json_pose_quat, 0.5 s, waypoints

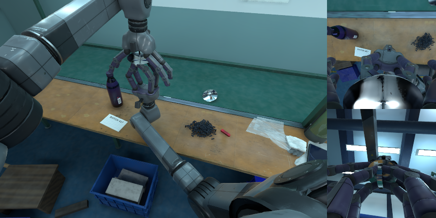R 642 -218 355, 5 7 100, -77 -64 8, 2, tips 21 -14 175, 22 7 172, -22 8 171, -22 -11 173. L 651 -214 291, 4 4 -100, -71 -71 -6, 151, tips 22 115 156, 22 -116 159, -22 -116 159, -22 116 159. Camera 123 -39 638, 64 -34 -69, -47 -88 0
{"right": {"position": [0.642, -0.218, 0.355], "rotation": [0.423, 0.009, 0.041, 0.905], "gripper": 0.002, "thumb": [0.021, -0.014, 0.175], "index": [0.022, 0.007, 0.172], "middle": [-0.022, 0.008, 0.171], "ring": [-0.022, -0.011, 0.173]}, "left": {"position": [0.651, -0.214, 0.291], "rotation": [0.027, -0.924, 0.382, -0.012], "gripper": 0.151, "thumb": [0.022, 0.115, 0.156], "index": [0.022, -0.116, 0.159], "middle": [-0.022, -0.116, 0.159], "ring": [-0.022, 0.116, 0.159]}}

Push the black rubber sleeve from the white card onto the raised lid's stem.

{"right": {"position": [0.642, -0.218, 0.358], "rotation": [0.423, 0.011, 0.037, 0.905], "gripper": 0.000, "thumb": [0.022, -0.007, 0.173], "index": [0.022, 0.002, 0.171], "middle": [-0.022, 0.005, 0.171], "ring": [-0.022, -0.003, 0.171]}, "left": {"position": [0.651, -0.214, 0.288], "rotation": [0.026, -0.924, 0.382, -0.009], "index": [0.022, -0.116, 0.158], "ring": [-0.022, 0.116, 0.158]}}
